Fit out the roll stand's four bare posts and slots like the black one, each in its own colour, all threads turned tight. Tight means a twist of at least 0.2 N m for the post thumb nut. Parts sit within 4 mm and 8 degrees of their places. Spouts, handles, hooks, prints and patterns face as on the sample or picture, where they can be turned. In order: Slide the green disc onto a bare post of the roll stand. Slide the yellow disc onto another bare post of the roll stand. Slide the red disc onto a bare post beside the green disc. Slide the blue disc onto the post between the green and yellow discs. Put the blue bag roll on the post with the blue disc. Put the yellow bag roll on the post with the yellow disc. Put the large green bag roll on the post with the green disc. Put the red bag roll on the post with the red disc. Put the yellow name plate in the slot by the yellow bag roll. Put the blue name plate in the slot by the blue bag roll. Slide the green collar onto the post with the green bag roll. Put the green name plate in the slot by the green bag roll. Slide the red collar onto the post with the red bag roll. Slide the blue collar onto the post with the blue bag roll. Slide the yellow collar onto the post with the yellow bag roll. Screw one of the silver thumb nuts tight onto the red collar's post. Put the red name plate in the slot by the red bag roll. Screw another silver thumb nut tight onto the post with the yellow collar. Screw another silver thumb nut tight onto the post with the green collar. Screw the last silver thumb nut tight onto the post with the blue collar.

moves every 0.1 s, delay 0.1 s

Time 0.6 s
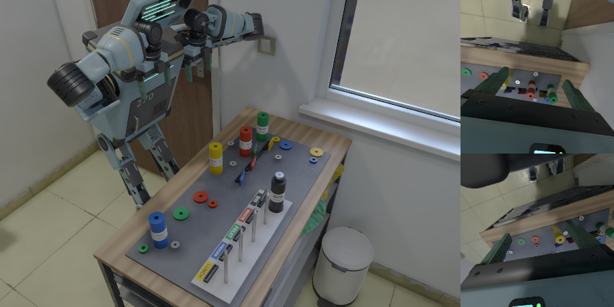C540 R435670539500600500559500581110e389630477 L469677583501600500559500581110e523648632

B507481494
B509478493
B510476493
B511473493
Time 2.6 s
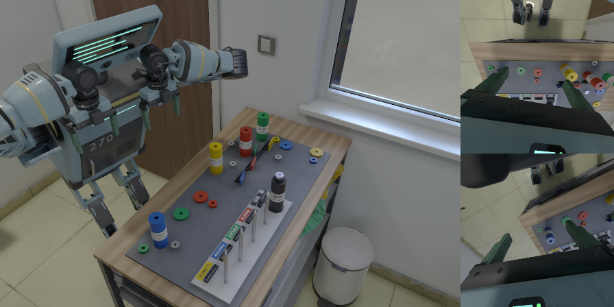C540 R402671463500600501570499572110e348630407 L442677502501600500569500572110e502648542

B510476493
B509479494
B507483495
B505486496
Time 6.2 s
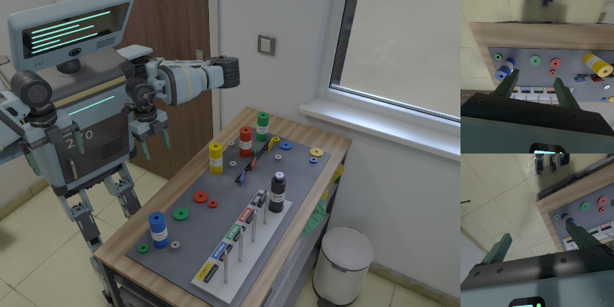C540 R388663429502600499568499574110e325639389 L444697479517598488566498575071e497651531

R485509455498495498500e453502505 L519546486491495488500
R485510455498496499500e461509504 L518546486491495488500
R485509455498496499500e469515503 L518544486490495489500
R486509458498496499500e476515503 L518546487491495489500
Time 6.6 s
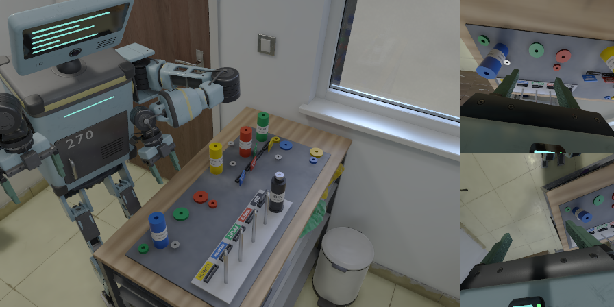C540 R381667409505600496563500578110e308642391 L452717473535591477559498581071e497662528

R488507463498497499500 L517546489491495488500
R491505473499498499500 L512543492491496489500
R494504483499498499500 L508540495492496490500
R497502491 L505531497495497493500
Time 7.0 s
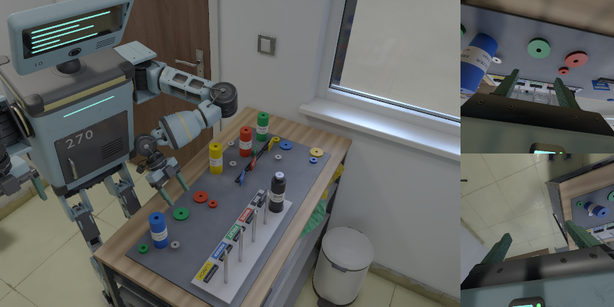C540 R376670394507600495559500581110e301647392 L458737468551580469553500585071e494676524

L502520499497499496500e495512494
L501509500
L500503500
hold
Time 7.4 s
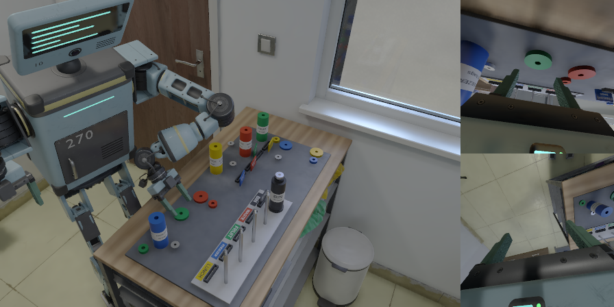C540 R376671393507600495559500581110e301647392 L459744468555576466551501586071e493679523

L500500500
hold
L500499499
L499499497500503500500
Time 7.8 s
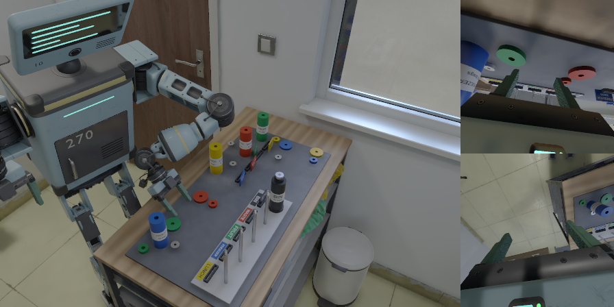C540 R376671393507600495559500581110e301647392 L459744468555576467551501586071e493679523

L497498493500508500500
L495496489500512500500
L493494485500514500500
L492495484500516500500e502487500
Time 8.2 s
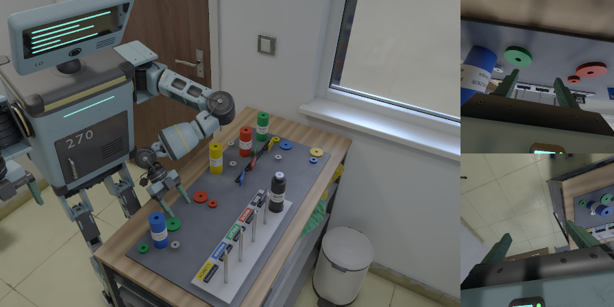C540 R376671393507600494559500581110e301647392 L457743463549576458564500577071e493676523

L493496485500517500500e503486501
L494497487500517500500e504488504
L494500490500517500500e504491507
L494500491500517500500e505491509
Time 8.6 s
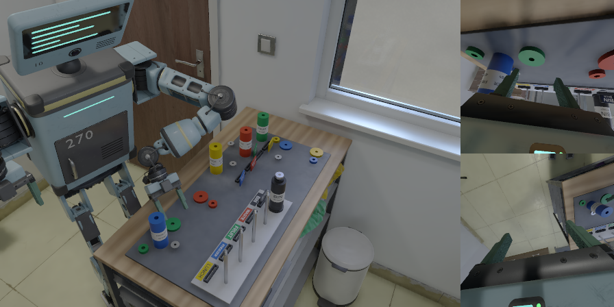C540 R376671393507600494559500581110e301647392 L454742457537576447582500557071e495671524

L495502493500517501500e505492510
L496503496500515501500
R500499500 L498503498500513500500
L499505499500508500500
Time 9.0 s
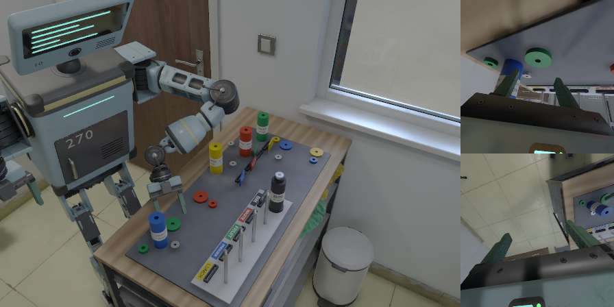C540 R376671393507600495559500581110e301647392 L452743455524576440593500537071e497668528

L499506499500504500500
hold
hold
hold
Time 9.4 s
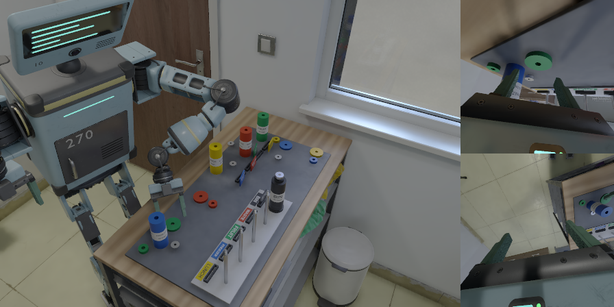C540 R376671393507600495559500581110e301647392 L452744455522576439594500533071e497669529

L499508498500499501500
L499515496499499501500
L499516497e497511496
L499514499e498507497
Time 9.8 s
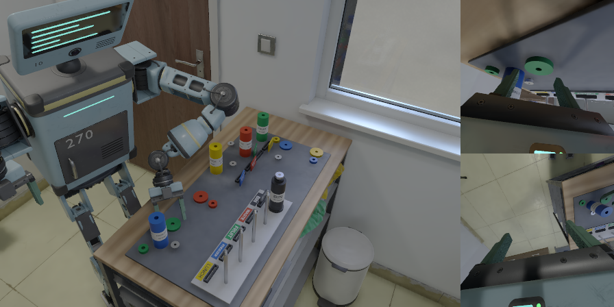C540 R376671393507600495559500581110e301647392 L451749454522576439594501534071e496673528

L499509500
hold
hold
L500500500500500500477
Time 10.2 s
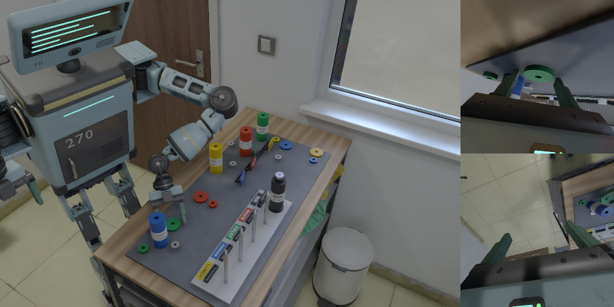C540 R376671393507600494559500581110e301647392 L451752454522576439594501534071e496674527

hold
hold
hold
L500499500
L501491501500499500500
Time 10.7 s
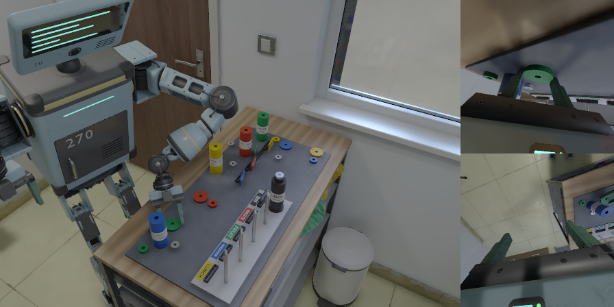C540 R376671393507600495559500581110e301647392 L451752454522576439594501534055e496674527

L501480500500497500490
L503467499500494500500e502479498
L507458499500491500500e502472498
L517457496500489500500e503470504
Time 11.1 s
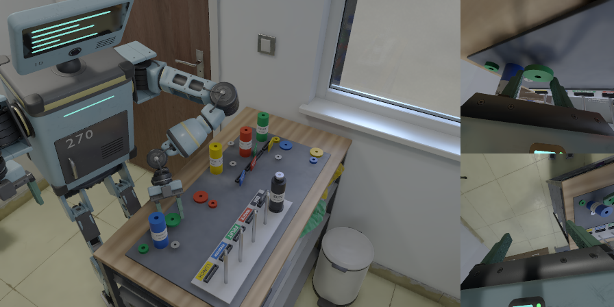C540 R376671393507600495559500581110e301647392 L452743454524576440592501539055e496669527

L527460493500488500500e503472509
L538467491500488500500e504476513
L544475489501489500500e504482515
L547479488500489500500e503486514
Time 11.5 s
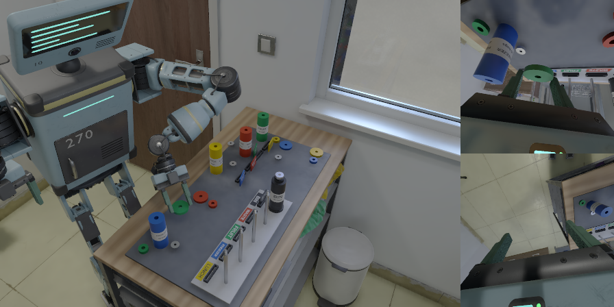C540 R376671393507600495559500581110e301647392 L465725451535576446583501556055e498656533

L548479487499489500500e502486511
L547481488500490500500e501489508
L547479488500490499500e500490505
L548479488500489499500e499490502
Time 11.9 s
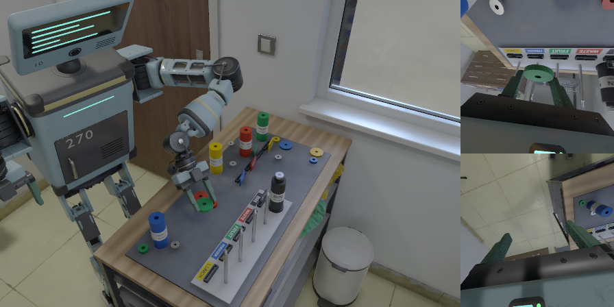C540 R376671393507600494559500581110e301647392 L486716445543576452573501568055e499650537

L547481489500489500500e499493499
L546479488500490500500e498493497
L546480489500490500500e497494494
L544484489500490499500e497497492
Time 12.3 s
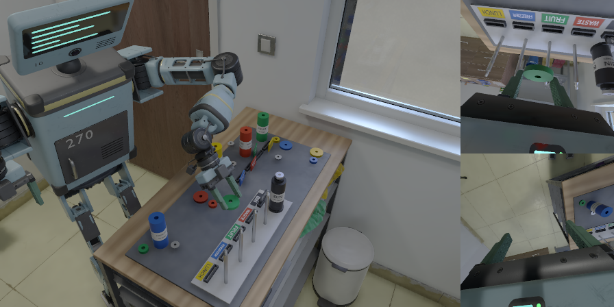C540 R376670393507600494559500581110e301647392 L507707440550577460561502579055e498647535

L539490490500491499500e497500489
L525499494500493500500e498503492
L510505498500496500500e498503494
L502507500500498499500
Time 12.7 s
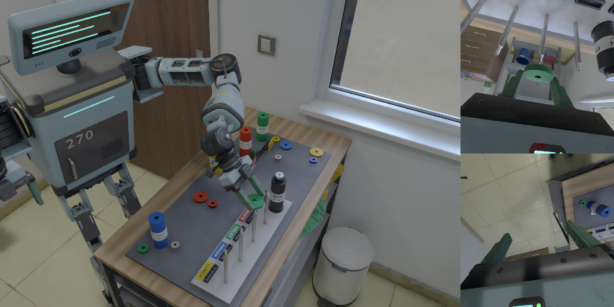C540 R376671393507600494559500581110e301647392 L521704436554577466551502586055e497648531

hold
hold
L500499500
hold
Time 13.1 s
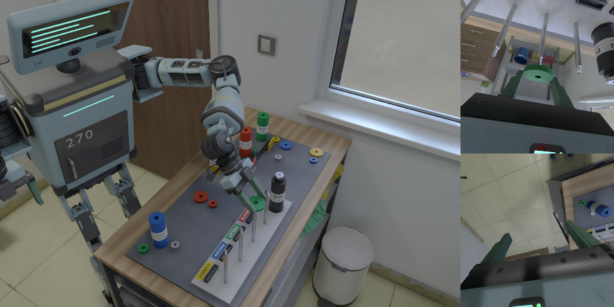C540 R376671393507600495559500581110e301647392 L521705436555576467550501586055e497648531

hold
L500506499
L500513499
L499516499
L499515500
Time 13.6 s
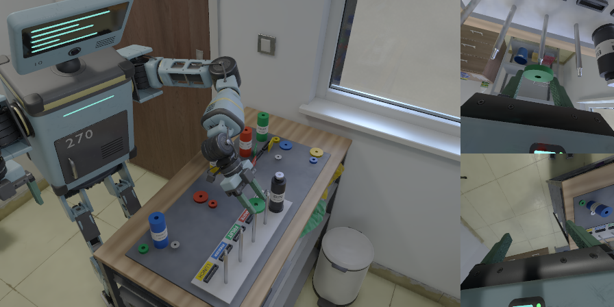C540 R376671393507600495559500581110e301647392 L521709436555576467550501586055e497651530

L500514500
L500517500
L500525500e500510496
L500534500e500514495
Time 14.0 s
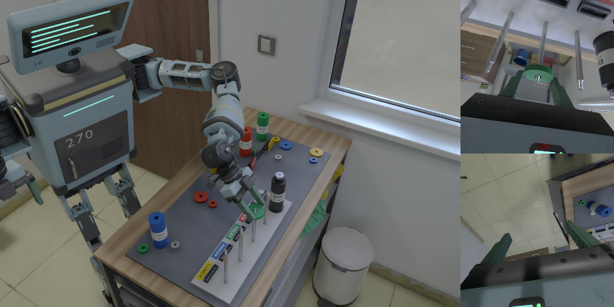C540 R376671393507600494559500581110e301647392 L521716436555576467550501587055e497655529

L500540500e499520494
L500540500e498522494
L500541500e497522493
L500541501e496523493
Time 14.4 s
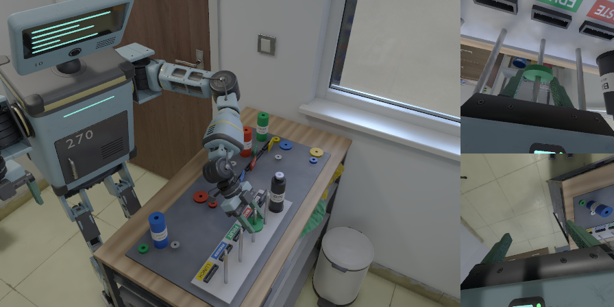C540 R376670393508600494559500581110e301647392 L521734436555576467550501587055e496664526

L500533501e496519495
L500523500e497513496
L499517500
L499512500
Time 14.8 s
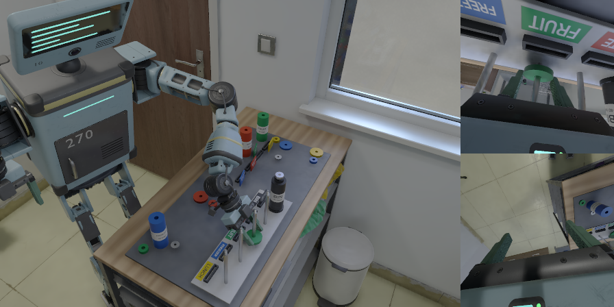C540 R376671393507600494559500581110e301647392 L521746436555576467550502587055e495670524

L500505500
hold
hold
L500500500500500501512
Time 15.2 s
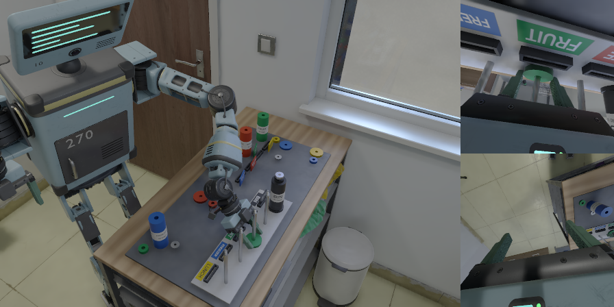C540 R376671393507600494559500581110e301647392 L521749436555576467550502587055e494672523

hold
hold
hold
L500499500
L498491501
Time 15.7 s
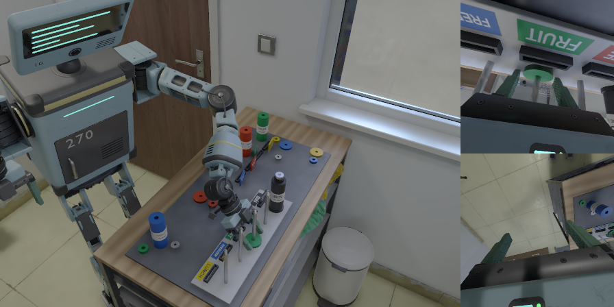C540 R376671393507600495559500581110e301647392 L521749436555577467550502587067e494672523

L496482502
L495475503
L494473504e504482506
L495471503500499500500e503480505
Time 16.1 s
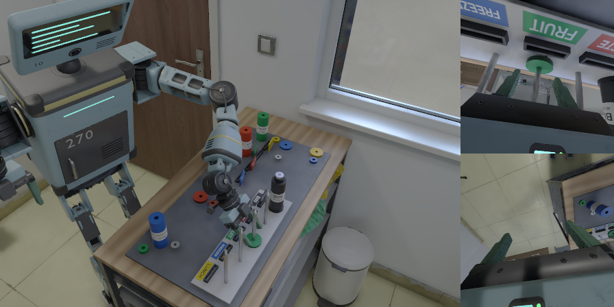C540 R376671393507600495559500581110e301647392 L519742437555577467550502587067e496668526

L498468502500497500504e502481504
L499460502500495500500e501479504
L500452502500494500500e500475503
L503447505500492500500e500473504
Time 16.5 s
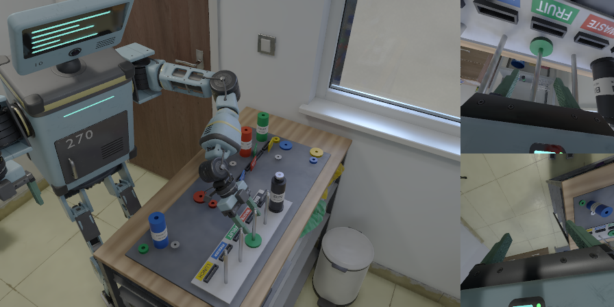C540 R376671393507600495559500581110e301647392 L518724438557577469545502589071e497656528

L507449510501491500500e500475507
L512452517500490500500e501476513
L517456525500490500500e502478518
L522467534500490500500e504485525
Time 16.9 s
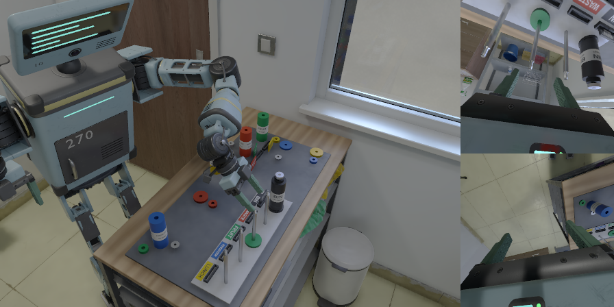C540 R376671393508600495559500581110e301647392 L522702444560577478533502594071e497645534

L527477539500489500500e505490530
L529489543500490500500e506497532
L530498546501491500500e506502535
L531501546500492500500e505504535
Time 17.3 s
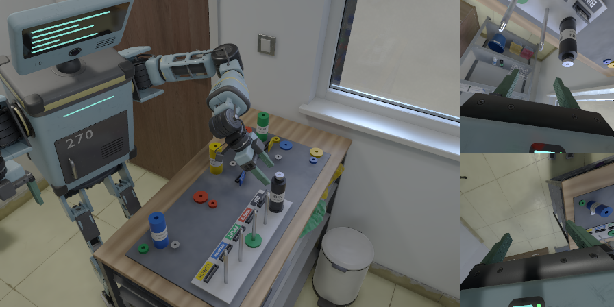C540 R376671393507600495559500581110e301647392 L534694462563577487518502598071e500643549

L530505545500492500500e503505534
L530508545500493500500e502507532
L530506544500493500500e500506533
L529508545500492500500e500509528
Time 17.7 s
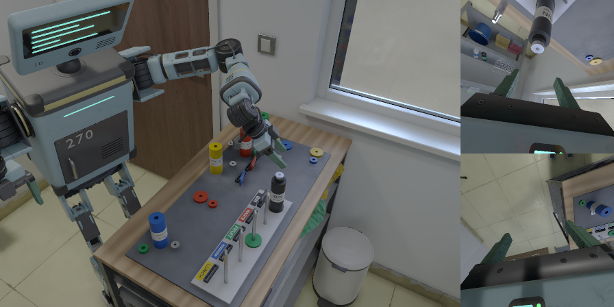C540 R376670393508600494559500581110e301647392 L547696482564577494507502600071e501646563

L530507545500492499500e498508529
L530508545500493500500e497508528
L530507545500493500500e497508524
L529507545501493500500e496507522
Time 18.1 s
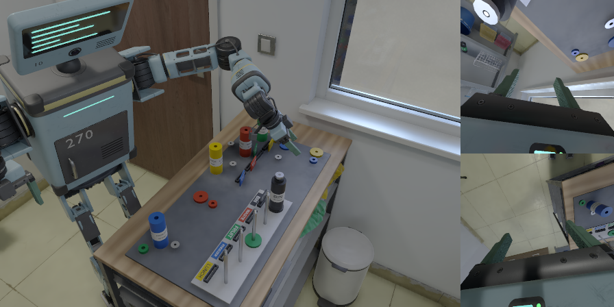C540 R376671393507600495559500581110e301647392 L561699502564577501495502600071e499650575

L529506545500493500500e496506520
L530507545500492500500
L530508545500492500500
L530507545500492499500
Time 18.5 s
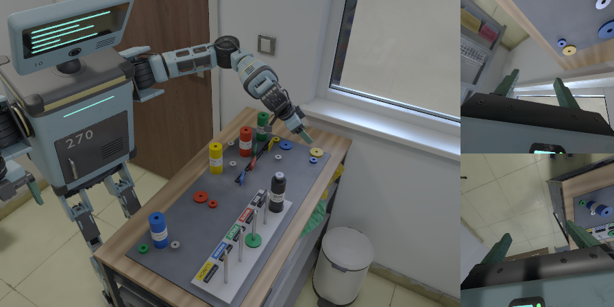C540 R376671393507600495559500581110e301647392 L574703522563577509484502599071e498653583

L528511544500492500500
L527517542500492500500e499504503
L526523540500492500500
L523532535500491499500
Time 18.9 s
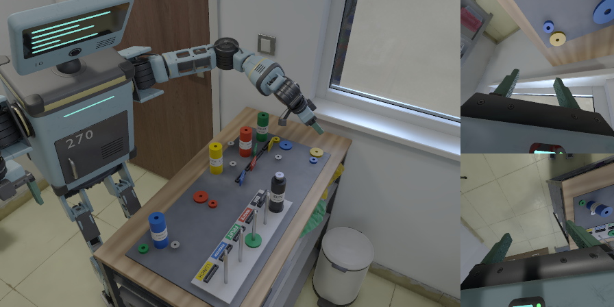C540 R376670393508600494559500581110e301647392 L587709541562577516472503596071e497656585

L518540530501490500500
L513545522501491500500
L509549514500491500500
L504550508500492499500
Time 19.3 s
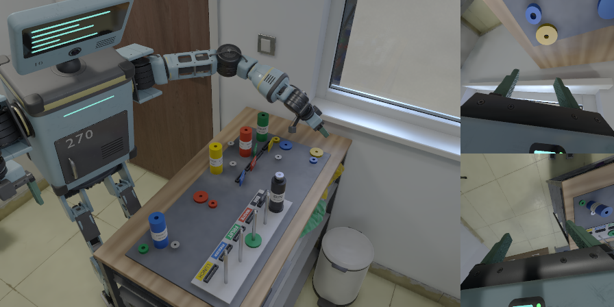C540 R376671393507600494559500581110e301647392 L594727553558577525458502591071e500664577

L501545503500494499500e504521476
L500534501500496500500e502516480
L500522500500497500500
L499511501
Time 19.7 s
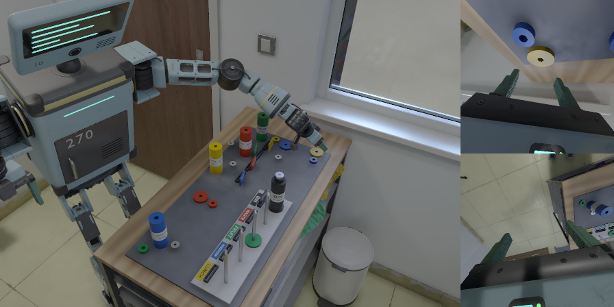C540 R376671393507600494559500581110e301647392 L595745554556577530450502587071e501672568

hold
hold
L500500500
L500501500
